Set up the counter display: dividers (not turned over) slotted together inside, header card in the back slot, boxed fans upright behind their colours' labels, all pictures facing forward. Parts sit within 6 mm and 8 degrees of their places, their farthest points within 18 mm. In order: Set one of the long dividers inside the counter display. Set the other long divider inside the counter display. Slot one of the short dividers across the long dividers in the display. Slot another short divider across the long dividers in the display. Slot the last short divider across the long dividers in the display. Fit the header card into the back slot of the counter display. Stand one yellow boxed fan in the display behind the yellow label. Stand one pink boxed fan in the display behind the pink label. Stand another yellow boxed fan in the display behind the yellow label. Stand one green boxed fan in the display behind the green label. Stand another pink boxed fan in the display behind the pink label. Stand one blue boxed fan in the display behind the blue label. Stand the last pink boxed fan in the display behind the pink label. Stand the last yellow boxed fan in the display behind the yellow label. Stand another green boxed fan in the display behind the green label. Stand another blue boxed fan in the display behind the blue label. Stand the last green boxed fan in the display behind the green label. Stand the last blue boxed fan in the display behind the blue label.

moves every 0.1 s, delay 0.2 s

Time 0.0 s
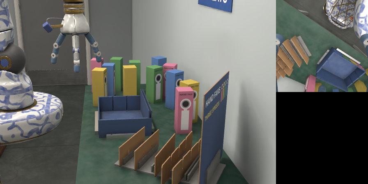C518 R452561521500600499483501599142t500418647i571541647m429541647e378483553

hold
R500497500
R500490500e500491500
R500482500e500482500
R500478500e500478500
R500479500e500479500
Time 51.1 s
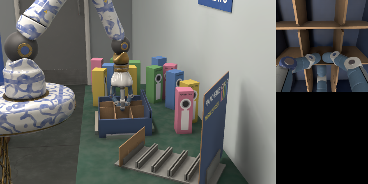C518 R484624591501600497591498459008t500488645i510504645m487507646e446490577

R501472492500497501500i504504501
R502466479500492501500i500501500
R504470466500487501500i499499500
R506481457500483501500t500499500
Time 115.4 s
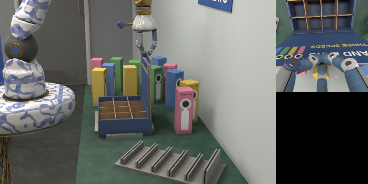C518 R507568592504600500545498589000t500492646i506502645m492505646e436479555

Rt500498499i501501499m499501499
Rt500494500i505503500m496503499
Rt500493500i506505500m495503499
Rt500495501i505505501m496502500
Rm499501501
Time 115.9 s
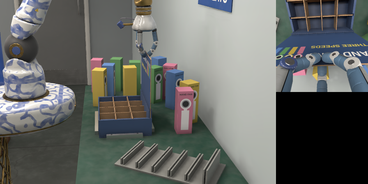C518 R507569592504600500545498589009t500487646i510504645m488507646e436480555

Rm500500501
hold
hold
R500487500t500496500i504503501m496502500
R502475500500499500500t500490500i509505501m491505500
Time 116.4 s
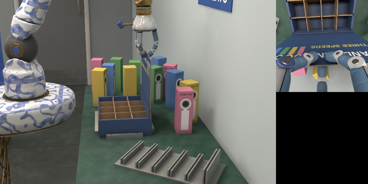C518 R507569592504600500545498589017t500483647i514508646m486509647e436480555

R511473500501494500500t500486500i513508500m487507500
R522478500501488500500t500483500i515509500m485508500
R529490501502484500500t500483500i516509500m484509500
R530503501502481499500t500483500i516509500m484509500
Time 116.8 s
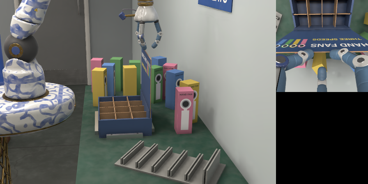C518 R510559592504600501539497592039t500471647i524514647m476514647e435479555

R530512500502481499500t500483500i516509500m484509500
R530516500502481498500
R529519500502481498500
R527521499502481498500
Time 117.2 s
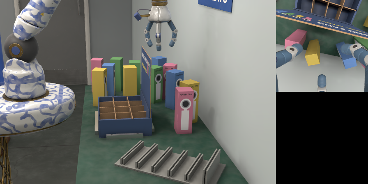C518 R523561592504600505513494599083t500450647i543525647m457525647e446485554

R528523499503481497500
R529524499503481497500
R528524499502481497500
R528526499502481496500
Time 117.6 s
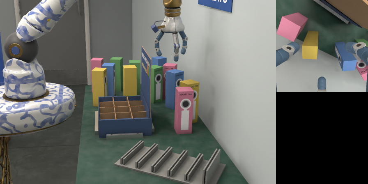C518 R535570592505599510484491598091t500446647i546527647m453527647e457494552

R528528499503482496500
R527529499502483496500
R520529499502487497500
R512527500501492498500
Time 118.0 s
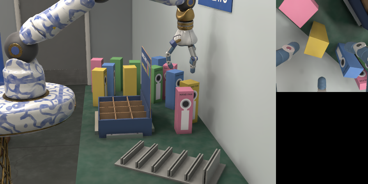C518 R547582591505599515457488589091t500446647i546527647m453527647e468506551

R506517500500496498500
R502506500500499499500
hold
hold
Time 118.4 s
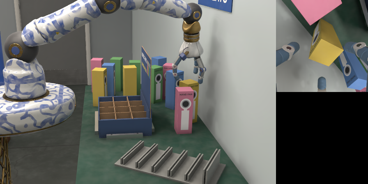C518 R552591591506598517447489584091t500446647i546527647m453527647e474515551

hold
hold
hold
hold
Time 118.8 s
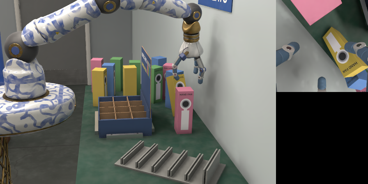C518 R552591591506598517447489584091t500446647i546527647m453527647e474515551

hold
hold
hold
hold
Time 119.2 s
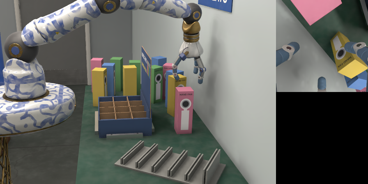C518 R552591591506598517447489584091t500446647i546527647m453527647e474515551

R498492504
R495485510500501500500
R489487522500503500500
R484494533500505500500
R482501538500506500500
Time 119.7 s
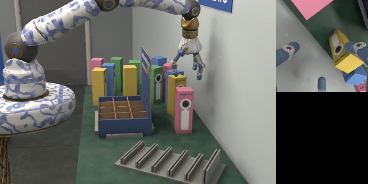C518 R551587594507598517448489585091t500446647i546527647m453527647e473514552

R482505536500506500500e496495513
R487509527500504500500e498499509
R492512516501502500500
R496508507
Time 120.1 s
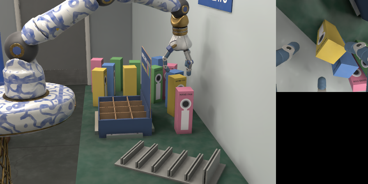C518 R544588609508598516456489589091t500446647i546527647m453527647e470510558

hold
R500499499500500500500
hold
R500501500t500503500i498499500m502499500
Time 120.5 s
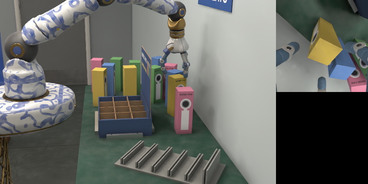C518 R542591612508598517457489589091t500446647i546527647m453527647e470510559

R500506500t500508500i493496500m507496500
R501512499t500512500i490494500m510494500
R501516499t500512500i490494500m510494500
R500516500t500512500i490494500m511494500
R499512500t500512500i489494500m511494500
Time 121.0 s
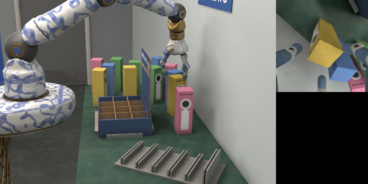C518 R542593612508598517457489589078t500454647i541524647m459523647e471511559

R499508500t500512500i502501500m501500500
R500507500t500500499i496499499m504499499
R501506500499500501500t500500499i492496498m509496498
Rt500502498i487493497m514493497
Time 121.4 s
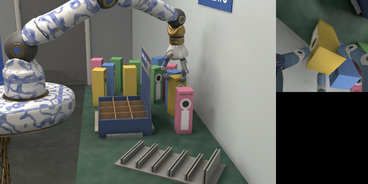C518 R542598612508598517456488589058t500469647i535519647m465519647e472512559

Rt500505498i487494497m514494497
hold
R500493499500501500500
R498481498500503499500
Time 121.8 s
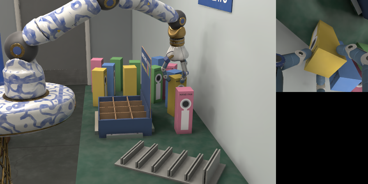C518 R542599612507598516457488589055t500470645i535517646m466516647e472513560

R490467496499510500500i487496497
R480458495499520502500
R473456501499527503500
R471458510500531503500
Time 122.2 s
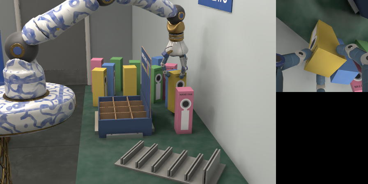C518 R541592611509598515463489592055t500470645i535517646m466516647e469508559

R470461521501532502500i487497497
R470464529502531502500
R470466534502530502500
R470467535502528502500
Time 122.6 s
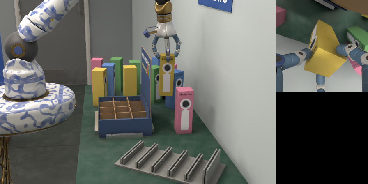C518 R529574615511599511506488599055t500470645i535517646m466516647e456494563

R466469534502527502500
R462472530502526501500
R456478519503527501500
R451485506503528501500
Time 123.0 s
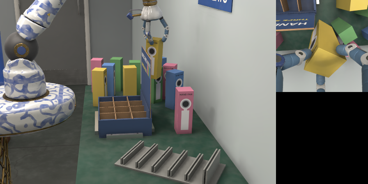C518 R515560630513599509547486587055t500470645i535517646m466516647e446488571

R453495487502527501500
R459506472502526500500
R471515460502524500500
R484521453501521500500
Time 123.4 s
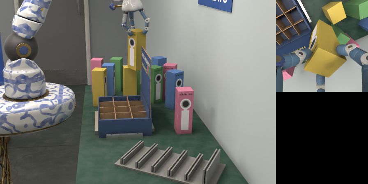C518 R495554633516599506578484561055t500470645i535517646m466516647e430479570

R495524451500518500500
R501526451500517499500i486498497
R505527453500516499500
R508527455500514499500
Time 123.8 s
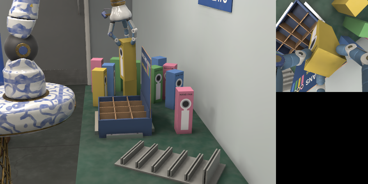C518 R487562614518598503593482533055t500470645i535517646m466516647e417474562

R508526465500511499500
R506522477500507499500
R503514488500503499500i487497497
hold
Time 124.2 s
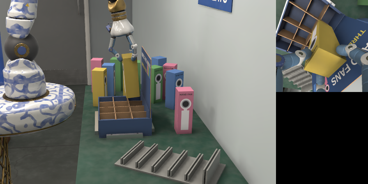C518 R490574596520598500597480512054t500471645i535517646m466516647e416473559

R500500500t500502500
hold
hold
R503500503t500502499
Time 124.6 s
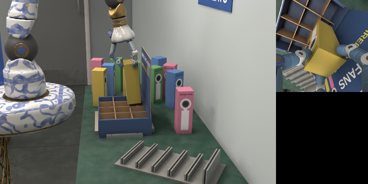C518 R491578593521598499597479510055t500470645i535517646m466516647e417473559

R507502507500499499500
R507503507
R503504504
R501504501501500499500
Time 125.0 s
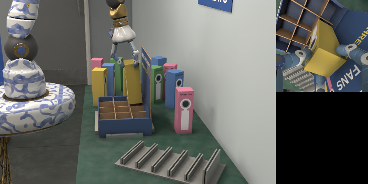C518 R492579594521598499597479510055t500470645i535517646m466516647e419474560

R500504500
R498502499
R495501498
R496500498
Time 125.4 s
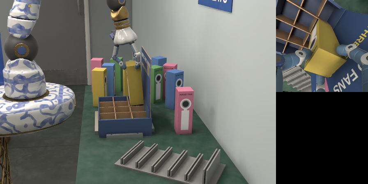C518 R493581595522597500597478511055t500470645i535517646m466516647e421474561

R499500497
R503504501498500502500
R506509506496500504500
R509517511494500505500m514497497
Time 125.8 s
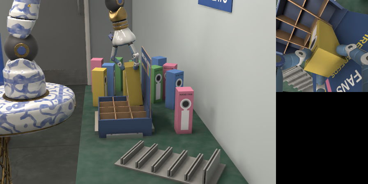C518 R492581594522597500597478511055t500470645i535517646m466516647e420474560

R511523513493500505500
R509527510494500504500
R505527505497500503500
R501520502499500501500
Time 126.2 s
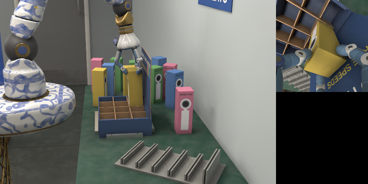C518 R495588598515598492598486512055t500470645i535517646m466516647e431478566

R499513500
R499506500
hold
hold
